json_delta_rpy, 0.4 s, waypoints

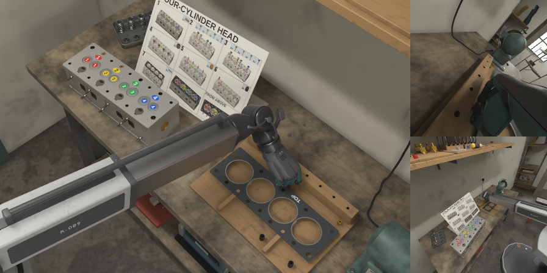R 833 -19 20, 1 0 -100, 26 -97 0, 0, tips 18 36 105, 20 56 104, 6 33 77, -8 29 70, -17 31 62. Base. Camera 266 -555 1274, 29 51 -81, 87 -50 0

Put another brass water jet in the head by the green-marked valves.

{"arm": {"position": {"x": -13.7, "y": 54.0, "z": 33.6}, "rotation": {"roll": -0.1, "pitch": -0.1, "yaw": 6.8}, "thumb": {"thumb_x": -0.2, "thumb_y": 2.7, "thumb_z": -2.4}, "index": {"index_x": 0.7, "index_y": -4.4, "index_z": -2.5}, "middle": {"middle_x": 0.0, "middle_y": 0.1, "middle_z": -1.1}, "ring": {"ring_x": -0.1, "ring_y": 0.0, "ring_z": -1.7}, "little": {"little_x": 0.9, "little_y": 0.8, "little_z": -0.4}}, "base": {"forward": -0.3, "left": 0.3, "turn_left": 0.0}}
